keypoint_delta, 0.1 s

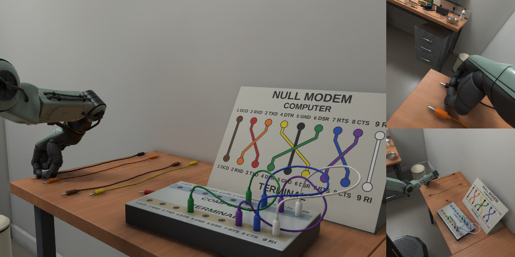R -432 329 1059, -19 96 -21, -76 -1 65, 0, tips 22 44 127, 25 68 130, 8 53 82, -13 49 73. Base. Camera 326, 0 17 99, 100 0 0

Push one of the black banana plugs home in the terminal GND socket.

R500500500500500500500500500t502510496i502490495m500500496r500501497 B500500500
